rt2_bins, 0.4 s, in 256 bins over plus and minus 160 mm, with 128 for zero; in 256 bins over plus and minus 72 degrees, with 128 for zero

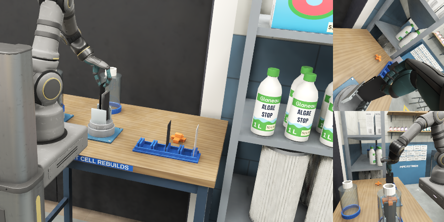R 416 -46 213, -1 -9 -100, 8 -99 9, 7, tips 13 30 104, 17 49 105, 4 50 105. Base. Camera -861 -577 657, 91 19 -37, 24 -97 8

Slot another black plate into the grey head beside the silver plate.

0 126 135 137 129 127 153 213 128 128 128 128 128 128 127 128 128 128 128 128
